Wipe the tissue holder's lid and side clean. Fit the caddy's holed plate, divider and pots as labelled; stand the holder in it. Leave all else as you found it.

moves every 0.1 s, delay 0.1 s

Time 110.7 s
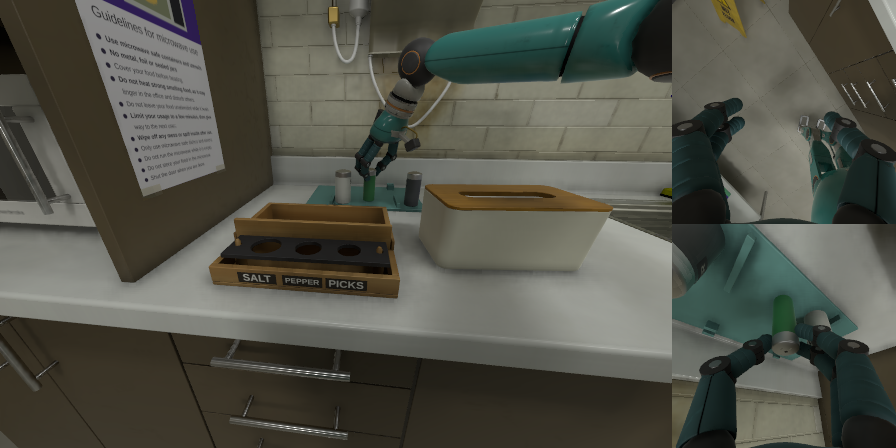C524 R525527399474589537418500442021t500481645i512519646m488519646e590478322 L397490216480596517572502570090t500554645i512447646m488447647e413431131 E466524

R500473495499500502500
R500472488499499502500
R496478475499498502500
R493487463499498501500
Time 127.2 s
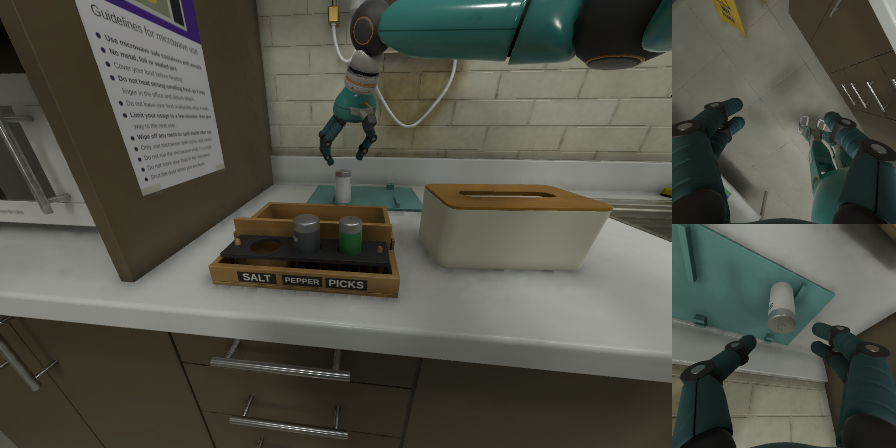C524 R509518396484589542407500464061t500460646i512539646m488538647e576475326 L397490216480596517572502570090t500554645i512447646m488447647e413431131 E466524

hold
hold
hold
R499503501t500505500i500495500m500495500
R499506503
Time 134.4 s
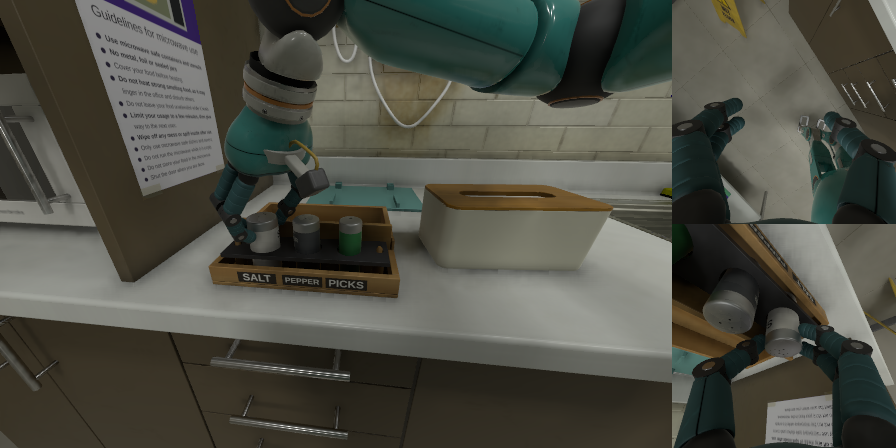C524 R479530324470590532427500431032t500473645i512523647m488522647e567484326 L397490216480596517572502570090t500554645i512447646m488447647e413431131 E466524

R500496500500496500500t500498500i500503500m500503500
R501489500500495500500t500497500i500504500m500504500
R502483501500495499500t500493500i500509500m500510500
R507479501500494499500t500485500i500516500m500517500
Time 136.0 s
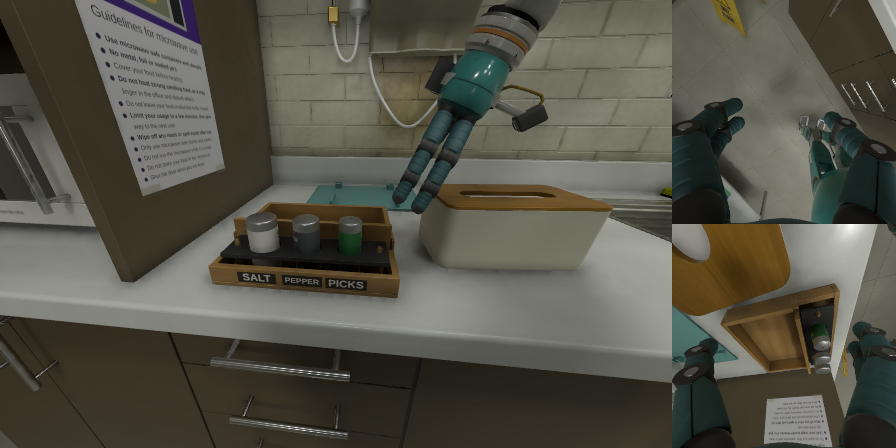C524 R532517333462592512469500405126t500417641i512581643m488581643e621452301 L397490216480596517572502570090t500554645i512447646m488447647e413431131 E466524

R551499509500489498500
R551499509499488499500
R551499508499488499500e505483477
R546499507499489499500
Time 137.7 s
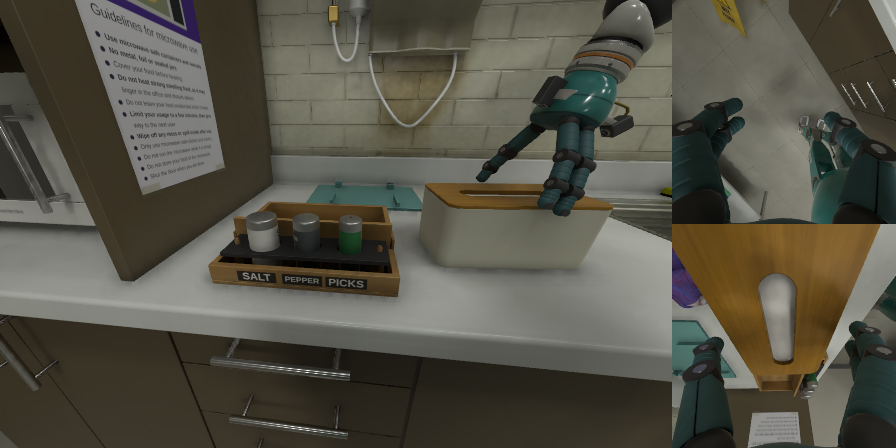C524 R569521339463593502496500400126t500423645i512577645m488577645e627434282 L397489216480596517572502570090t500554645i512447646m488447647e413430131 E466524

R500515500t500502500i500494501m500494501
R500511500t500502500
Ri500495500m500495500
R500502500t500498499i500495500m500495500
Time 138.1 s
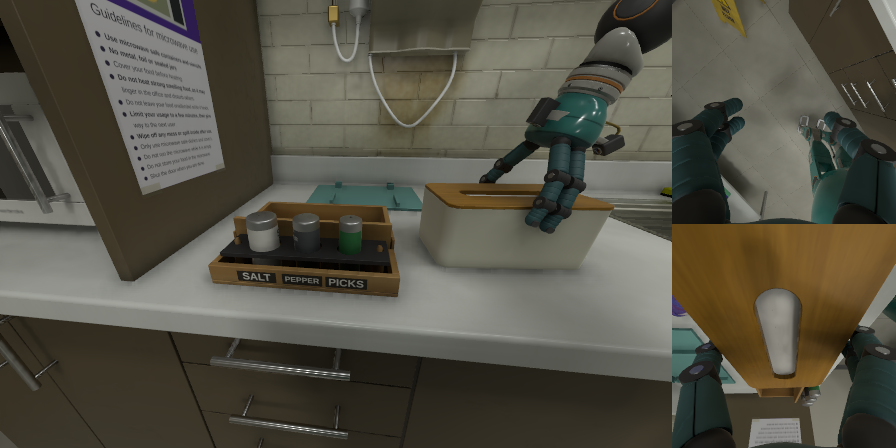C524 R569527340463593502496500400126t500426645i512570647m488570647e627436284 L397489216480596517572502570090t500554645i512447646m488447647e413430131 E466524

Ri500495500m500495500
Ri500495500m500495500
Ri500501500m500495500
Ri500501500m500495500
Rt500511504i500494501m500495501
Rt500527507i500480503m500484503
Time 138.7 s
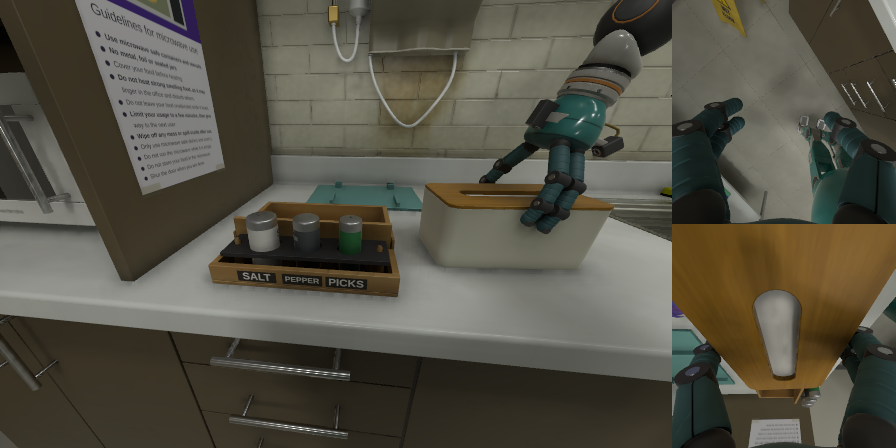C524 R569527340463593502496500400124t500423644i512566647m488563646e627437284 L397490216480596517572502570090t500554645i512447646m488447647e413430131 E466524

Rt500542506i500469502m500471502
Rt500544504i500467501m500466501
Rt500540504i500466501m500465501
Rm500464501
R500500499
R500498499
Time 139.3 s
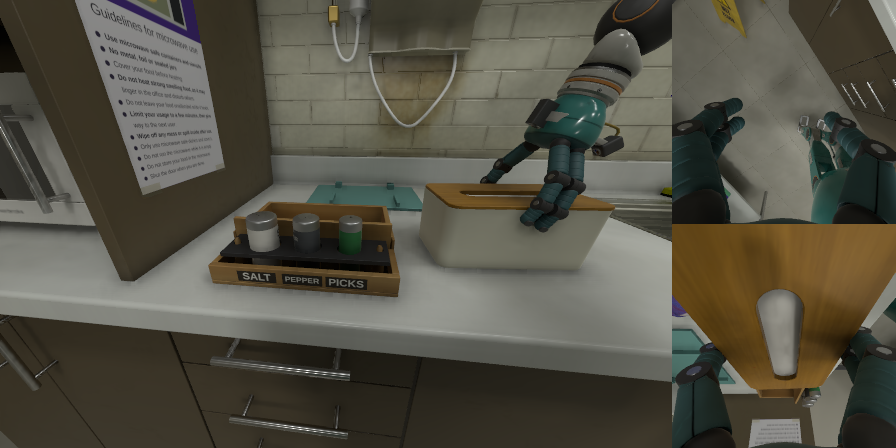C524 R569527340463593502496501400115t500431646i512563647m488563647e627437284 L397490216480596517572502570090t500554645i512447646m488447647e413430131 E466524

R500495499
R500488500
R500479501
R499470501
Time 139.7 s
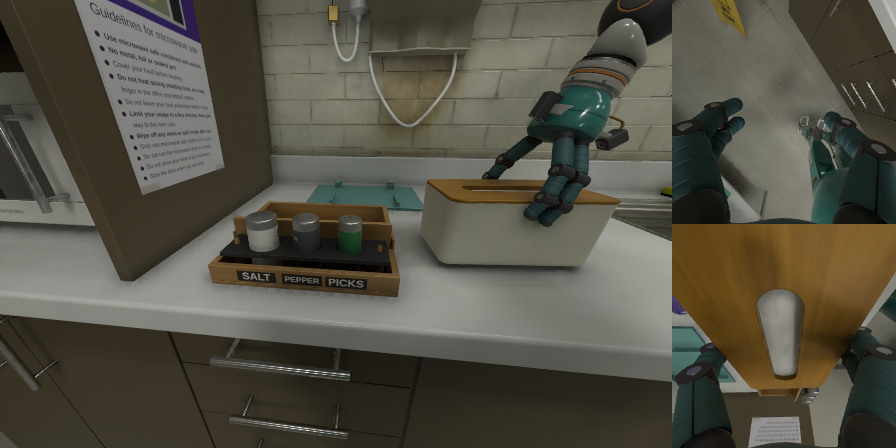C524 R569524339463593502496500400115t500431646i512563647m488563647e627436283 L397489216480596517572502570090t500554645i512447646m488447647e413430131 E466524

R496465501
R486467503
R475473505501501500500
R463481506
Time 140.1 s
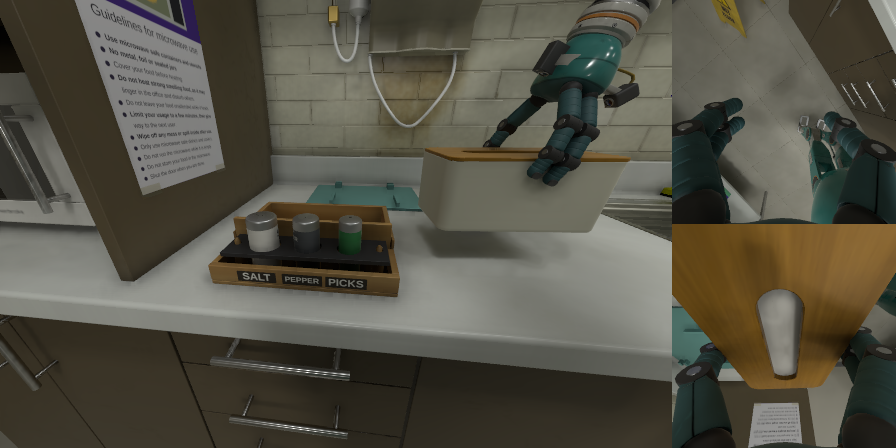C524 R565510340463593502496500400115t500431646i512563647m488563647e627433280 L397489216480596517572502570090t500554645i512447646m488447647e413430131 E466524

R455486507
R452489508500501500500
R451489508
R451489507501501500500
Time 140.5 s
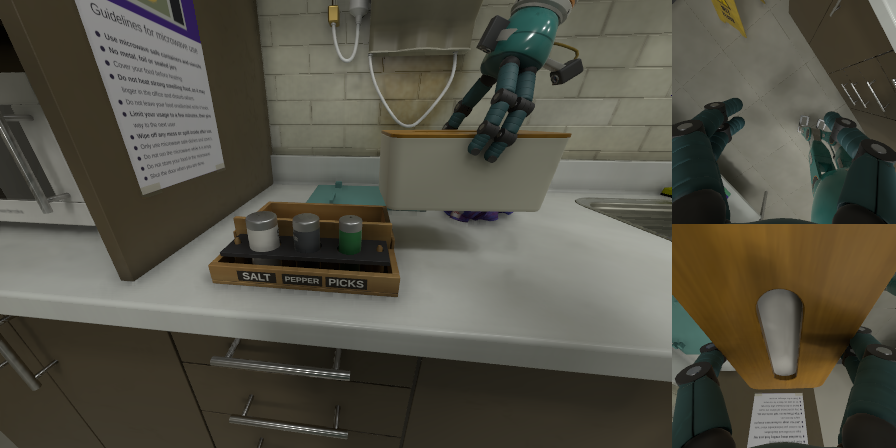C524 R546504343463593502494500400115t500431646i512563647m488563647e624441291 L397489216480596517572502570090t500554645i512447646m488447647e413430131 E466524

R451490506501502500500t500538504i500465501m500463501
R452492507
R451494507
R451497506501501500500
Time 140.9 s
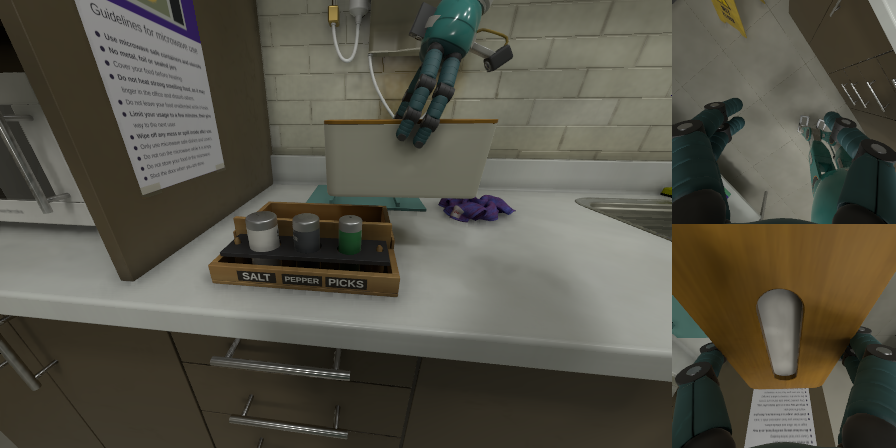C524 R525501346463593503492500400115t500431646i512563647m488563647e614456308 L397489216480596517572502570090t500554645i512447646m488447647e413430131 E466524

R452498506501502500500
R454499506
R458501505500501501500
R469505503
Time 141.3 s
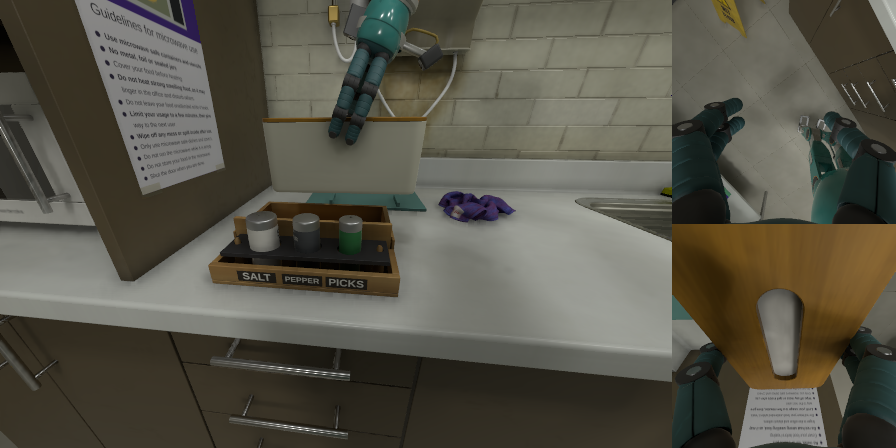C524 R505501348464593504490500400115t500431646i512563647m488563647e596465320 L397489216480596517572502570090t500554645i512447646m488447647e413430131 E466524

R481509502e484504505
R491512501e494503502
R498512501t500537504
R501512499
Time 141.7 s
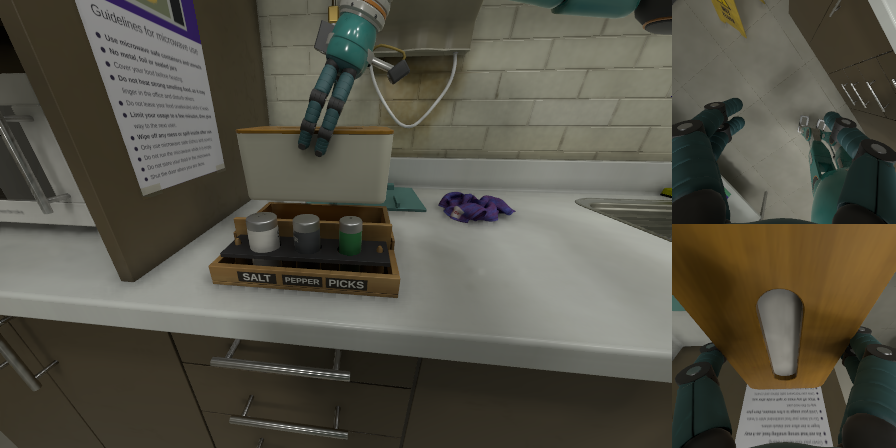C524 R497506349463593504490500401115t500431646i512563647m488563647e587468324 L397490216480596517572502570090t500554645i512447646m488447647e413430131 E466524

R500505500
R500502500
hold
hold
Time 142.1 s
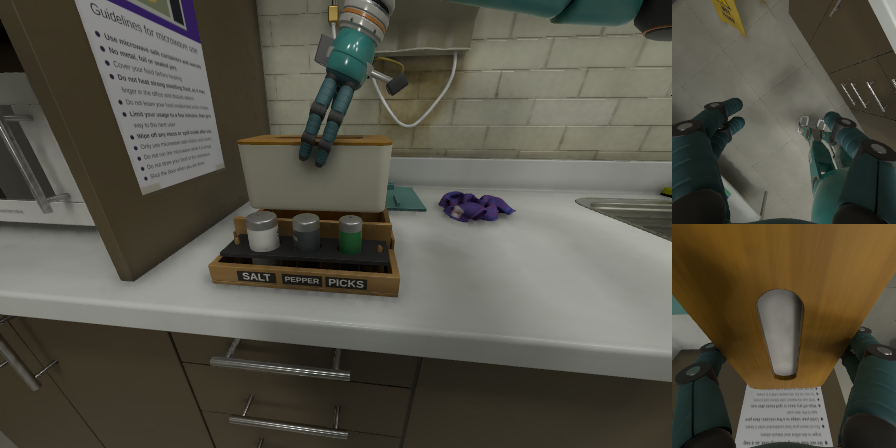C524 R497508349463593504490500401115t500431646i512563647m488563647e588469324 L397489216480596517572502570090t500554645i512447646m488447647e413430131 E466524

hold
R500501499
R500504499
R500510498501500500500
R500514498
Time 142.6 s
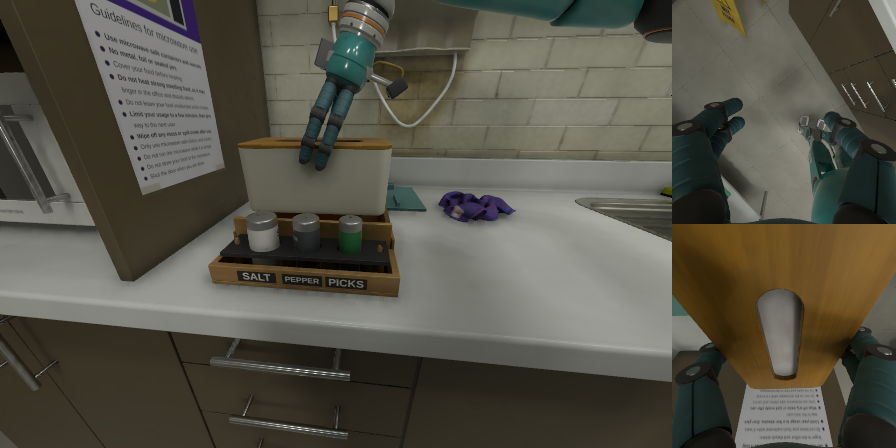C524 R497510349463593504490500401115t500431646i512563647m488563647e588470324 L397490216480596517572502570090t500554645i512447646m488447647e413430131 E466524

R500517499
R500518499t500536504i500464501m500462501
R500518500
R500518500
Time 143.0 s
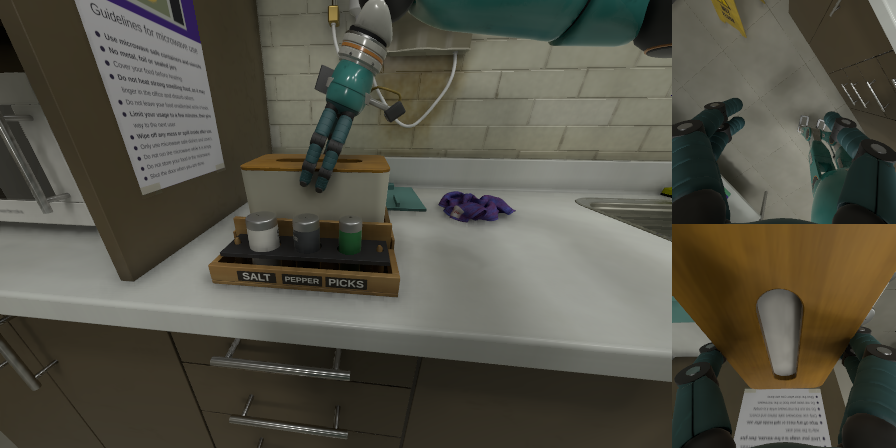C524 R497518349463593505490501401115t500431646i512563647m488563647e588473323 L397490216480596517572502570090t500554645i512447646m488447647e413430131 E466524

R500516499
R500513499
R500509500
R500507500
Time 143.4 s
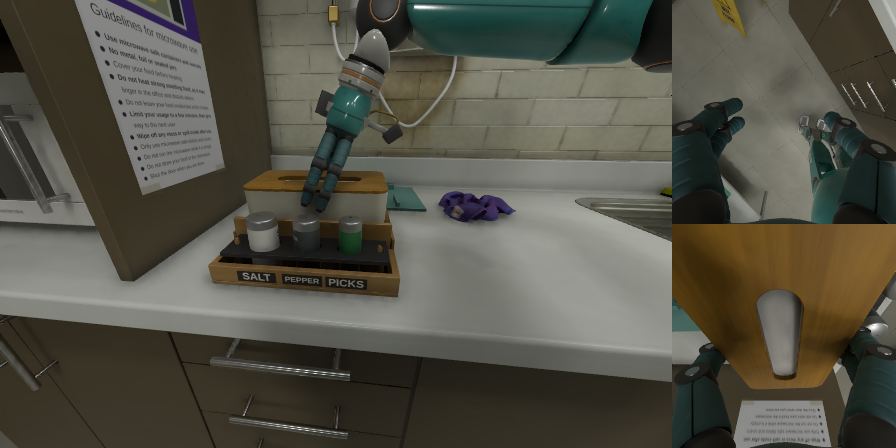C524 R497524349463593505490501401115t500430646i512562647m488562647e589476323 L397489216480596517572502570090t500554645i512447646m488447647e413430131 E466524

R501505500
R500503500
hold
R500503499500500500500
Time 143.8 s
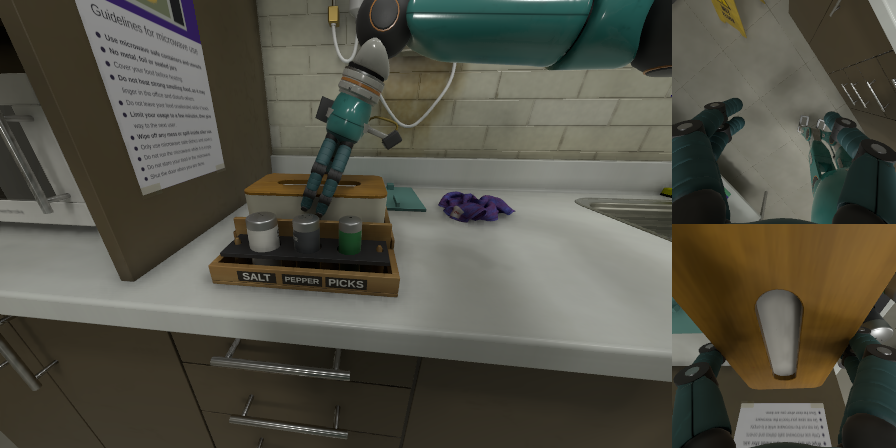C524 R497526349463593505490501401115t500430646i512562647m488562647e589477323 L397490216480596517572502570090t500554645i512447646m488447647e413430131 E466524

hold
hold
R500499500500500500500
hold
hold
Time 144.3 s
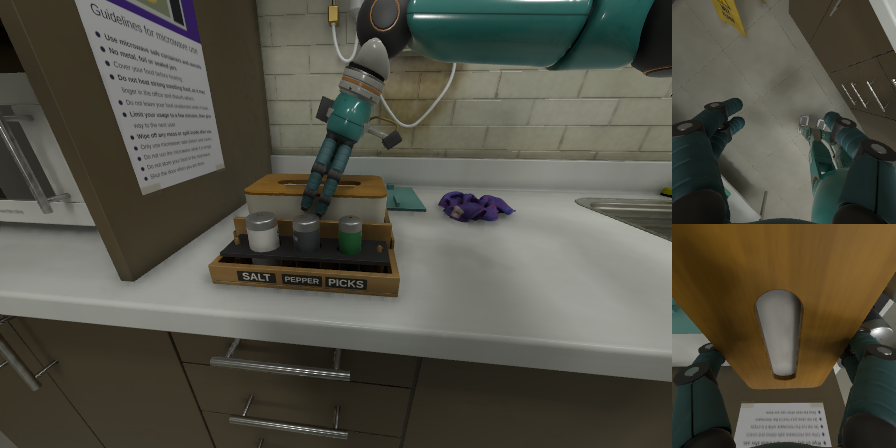C524 R497526349463593504490500401115t500430646i512562647m488562647e589477323 L397490216480597517572502570090t500554645i512447646m488447647e413430132 E466524

hold
R500501500t500532505i500468502m500467502
R500503500501499500500t500514503i500486502m500485502
R500502499501500499500t500499500i500500501m500501500
R500499500t500499500i500502500m500502500
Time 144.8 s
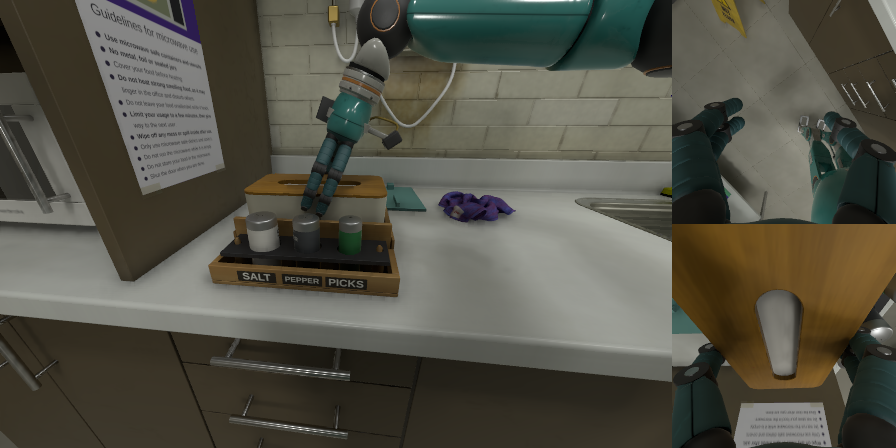C524 R497526349462593504490500400116t500429645i512562647m488562647e589477323 L397489216480596517572502570090t500554645i512447646m488447647e413430131 E466524

R500490500t500498501i500503500m500503500
R501479500t500498501i500503500m500503500
R502471498t500493498i500511499m500510499
R505471494500501500500t500496499
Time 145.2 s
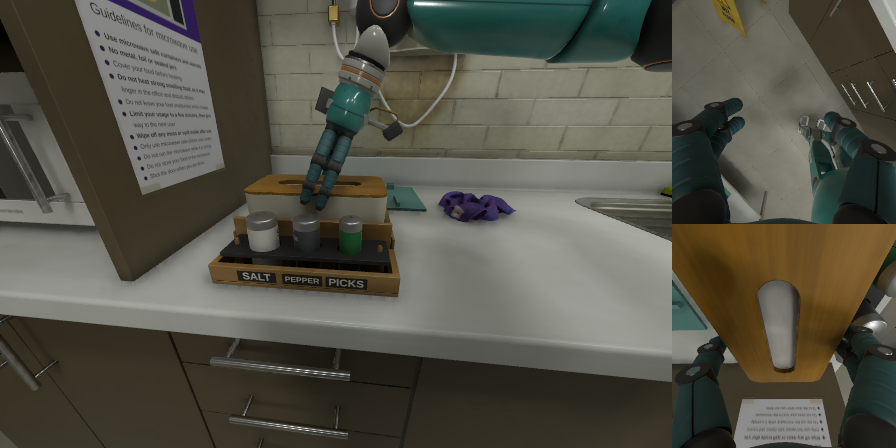C524 R497522349463593505490501401123t500426645i512566647m488566647e589475323 L397489216480596517572502570090t500554645i512447646m488447647e413430131 E466524

R512475484t500499499m500507499
R519479473
R525482467t500501500
R527484464
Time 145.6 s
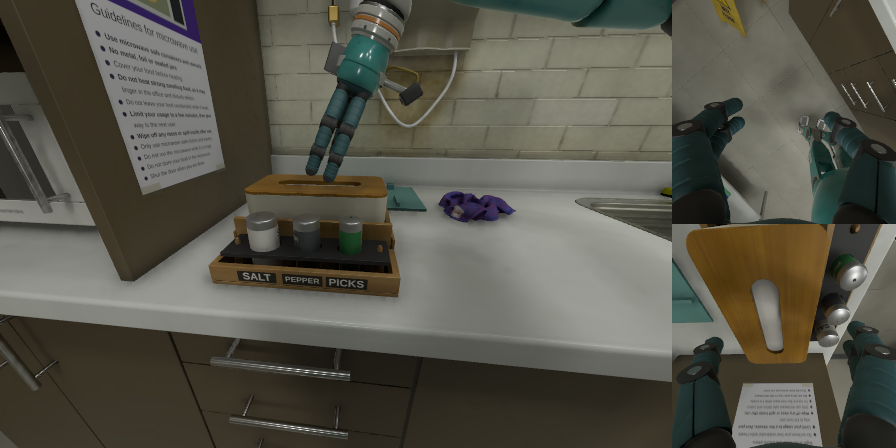C524 R502510342463593505489501401126t500423644i512576645m488576645e594469321 L397490216480597517572502570090t500554645i512447646m488447647e413430131 E466524

R527486463
R526486465
R521489472
R513493481
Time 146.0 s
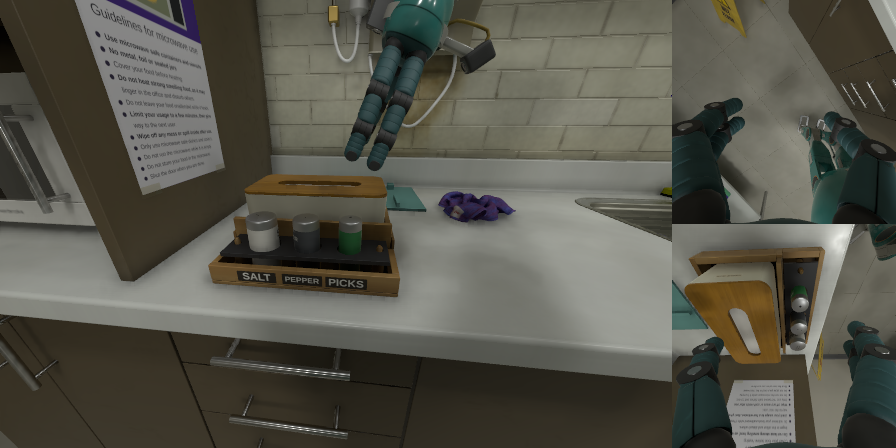C524 R513504327463593506489502401126t500423644i512576645m488576645e608461314 L397490216480596517572502570090t500554645i512447646m488447647e413430131 E466524

R506497491
hold
hold
R500500500
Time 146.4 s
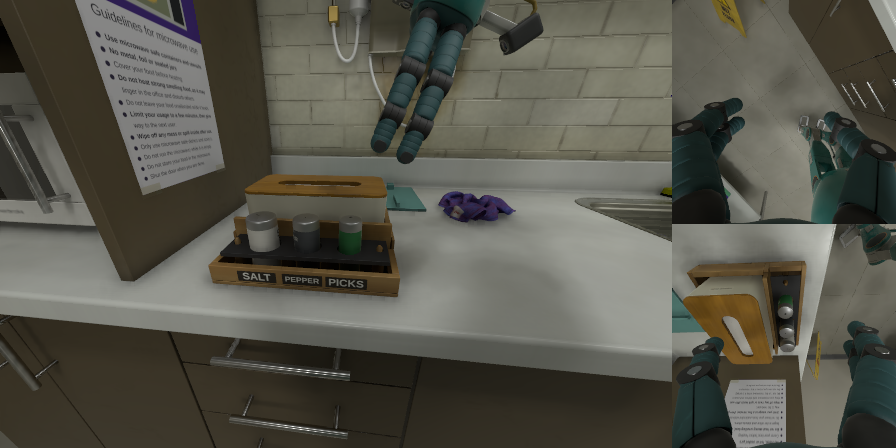C524 R517502322463593505489502401126t500423644i512576645m488576645e612458310 L397490216480596517572502570090t500554645i512447646m488447647e413430131 E466524

hold
hold
hold
hold
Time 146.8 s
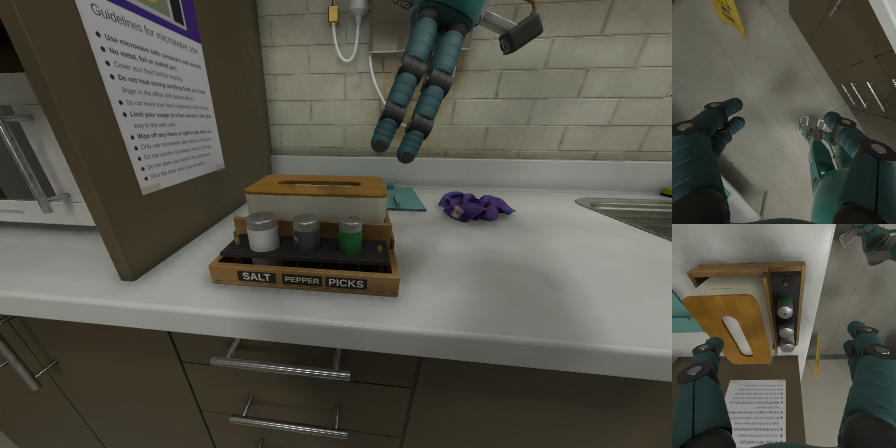C524 R517502322463593505489501401126t500423644i512576645m488576645e611458310 L397489216480596517572502570090t500554645i512447646m488447647e413430131 E466524

hold
hold
hold
hold
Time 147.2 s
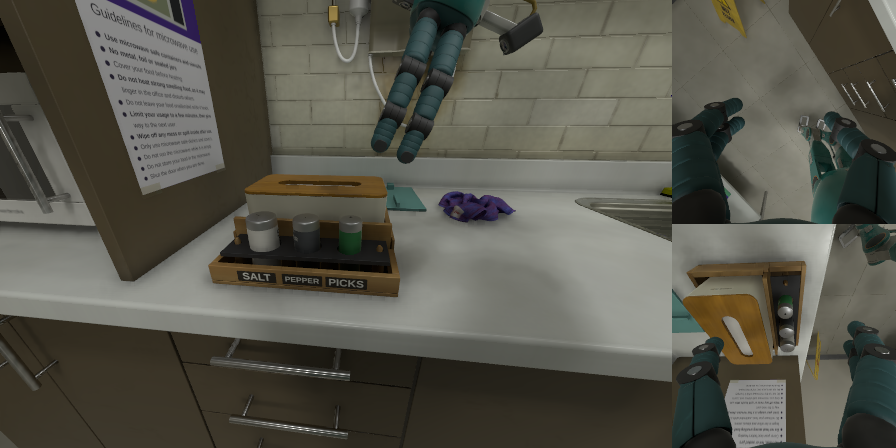C524 R517502322463593505489501401126t500423644i512576645m488576645e611458310 L397489216480596517572502570090t500554645i512447646m488447647e413430131 E466524

done
